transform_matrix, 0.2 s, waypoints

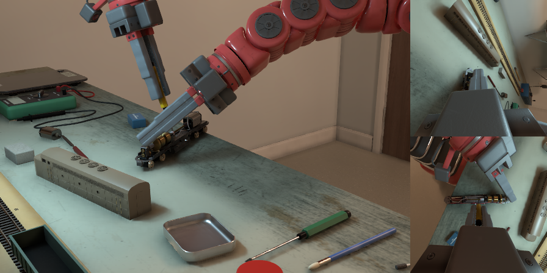R 591 -253 946, -15 27 -95, 93 37 -4, 10. L 655 -185 899, 79 -23 -57, 43 -45 78, 0. Camera 991 447 1140, -54 -78 -32, -82 58 -3
right matrix: -0.341 0.928 -0.149 0.591 0.887 0.370 0.274 -0.253 0.310 -0.039 -0.950 0.946; gripper: 0.010
left matrix: 0.433 0.434 0.790 0.655 0.864 -0.449 -0.228 -0.185 0.256 0.781 -0.569 0.899; gripper: 0.000

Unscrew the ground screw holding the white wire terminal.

right matrix: -0.327 0.934 -0.146 0.592 0.894 0.356 0.272 -0.252 0.306 -0.042 -0.951 0.945; gripper: 0.001
left matrix: 0.437 0.440 0.785 0.655 0.863 -0.451 -0.228 -0.185 0.254 0.777 -0.577 0.897
